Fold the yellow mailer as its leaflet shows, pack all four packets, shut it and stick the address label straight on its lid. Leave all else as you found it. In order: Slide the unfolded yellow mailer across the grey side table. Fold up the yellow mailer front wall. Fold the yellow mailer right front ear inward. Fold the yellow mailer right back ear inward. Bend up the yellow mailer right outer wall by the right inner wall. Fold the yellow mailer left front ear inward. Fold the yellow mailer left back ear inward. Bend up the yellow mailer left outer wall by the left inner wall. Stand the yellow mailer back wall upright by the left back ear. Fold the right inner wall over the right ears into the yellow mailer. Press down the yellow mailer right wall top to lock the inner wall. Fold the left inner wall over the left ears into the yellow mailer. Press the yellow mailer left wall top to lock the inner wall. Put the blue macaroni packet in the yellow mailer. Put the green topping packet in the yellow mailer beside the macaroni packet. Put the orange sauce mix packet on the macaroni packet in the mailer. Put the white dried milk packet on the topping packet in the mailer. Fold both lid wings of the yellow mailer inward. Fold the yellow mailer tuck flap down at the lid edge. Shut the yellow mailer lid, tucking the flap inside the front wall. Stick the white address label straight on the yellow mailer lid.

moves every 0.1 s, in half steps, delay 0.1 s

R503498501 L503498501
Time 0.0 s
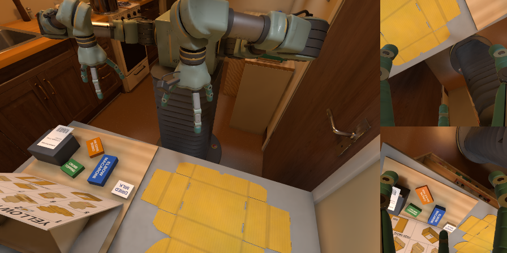C546 R417603403500600500596500471142t500418647i571541647m429541647e366565446 L504589351500600500404500529142t500582647i571459647m429459647e571544367

Le497490503
Le498474512
Le498454522
Le496444528
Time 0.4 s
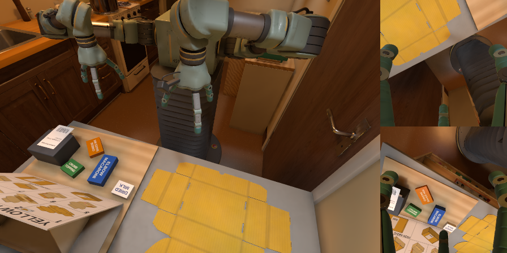C546 R417603402500600500596500471142t500418647i571541647m429541647e366565446 L504589350500600500404500529142t500582647i571459647m429459647e571543367

L502496504e494440533
Le490438534
Le487438538
Le485440537
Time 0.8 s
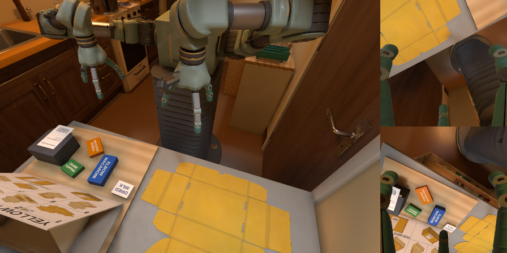C546 R417603403500600500596500471142t500418647i571541647m429541647e366566446 L504589351501600500404500529142t500582647i571459647m429459647e571534372

hold
hold
hold
hold
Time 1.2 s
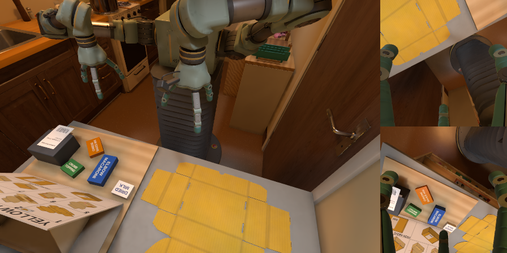C546 R417603403500600500596500471142t500418647i571541647m429541647e367565446 L504589351500600500404500529142t500582647i571459647m429459647e569527377

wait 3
R503498503500498500500
R506498504499496498500
R510500504500492496500
R515502505502488495500e501500497
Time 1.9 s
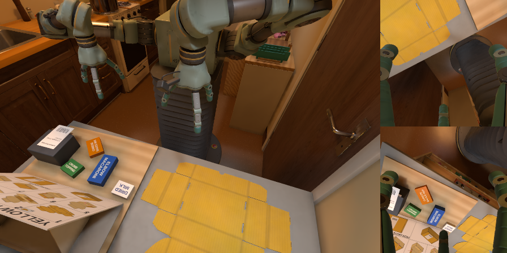C546 R417603403501600500596499472142t500418647i571541647m429541647e366566446 L504589351500600500404500529142t500582647i571459647m429459647e569526377

R519504505503484492500e501498497
R524504505503480490500e501498497
R529504508503476486500e503498497
R534506510504472483500e501500497
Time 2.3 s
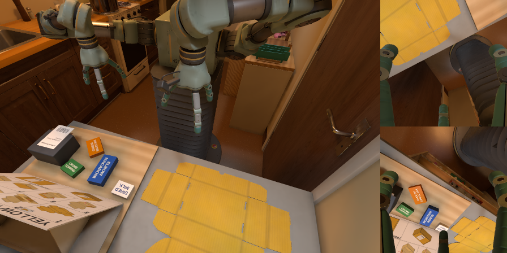C546 R420604403505600502598496480142t500418647i571541647m429541647e367566446 L504589351500600500404500529142t500582647i571459647m429459647e569526377

R539508512504468479500e500500500
R547506513504466477500e501500497
R552506516504464472500e501502497
R558504515502462469500e501502497
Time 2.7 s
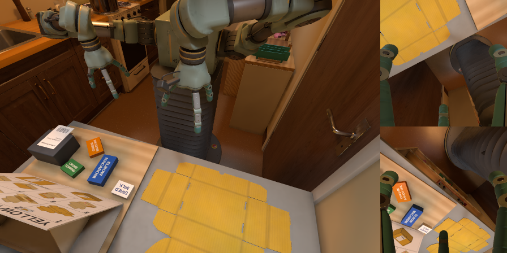C546 R426606405514599505599486496142t500418647i571541647m429541647e366565446 L504589351500600500404500529142t500582647i571459647m429459647e569526377

R563500517503462464500e498502501
R570498519501462461500e501500497
R576492521500464457500e498502501
R580488521499464451500e500500500
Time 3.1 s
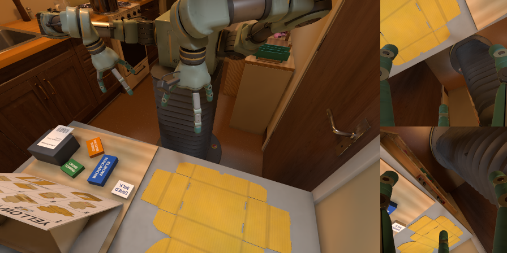C546 R436606407530595511594469515142t500418647i571541647m429541647e367565446 L504589351500600500404500529142t500582647i571459647m429459647e569526377

R584480522498468447500e500502500
R587474518498470442500e501502497
R590466515497476439500e500500500
R591458510496482437500e498502501
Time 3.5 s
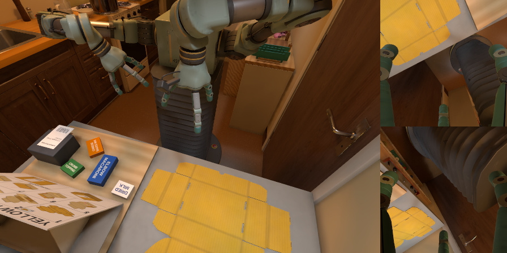C546 R449603411552584518578445530142t500418647i571541647m429541647e366565446 L504589351500600500404500529142t500582647i571459647m429459647e569526377

R590448504492488434500e500502500
R587440497492496434500e498504501
R581434486492502432500e500502500
R576428473492512434500e498504501
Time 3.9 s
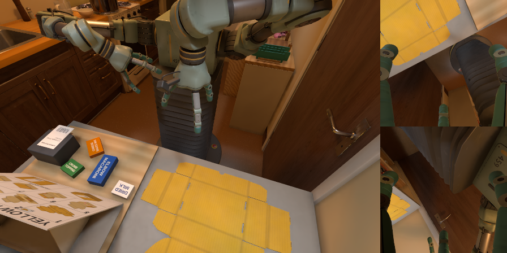C546 R463596411575563520554424537142t500418647i571541647m429541647e366565446 L504589351500600500404500529142t500582647i571459647m429459647e569526377

R567426458491520435500e501504497
R558426442492530438500e499504498
R548430426494538442500e500504496
R537436411496546448500e501504493
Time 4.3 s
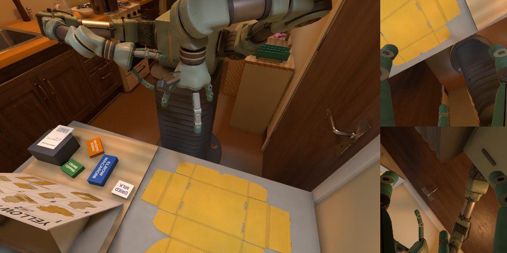C546 R473584405593535510529412536142t500418647i571541647m429541647e366565446 L504589351500600500404500529142t500582647i571459647m429459647e569526377

R528444400497554456500e505504487
R519456393500558463500e505504485
R513466389504562472500e510506477
R509478390509562479500e510506472
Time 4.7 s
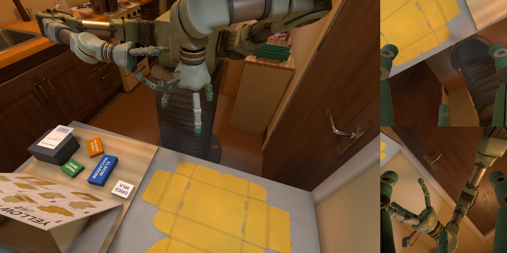C546 R478575389598512484517407532142t500418647i571541647m429541647e367565445 L504589351500600500404500529142t500582647i571459647m429459647e569526377

R507488396511560485500e517508463
R507494402515558489500
R507502413517554493500
R509508421518552497500e523508452
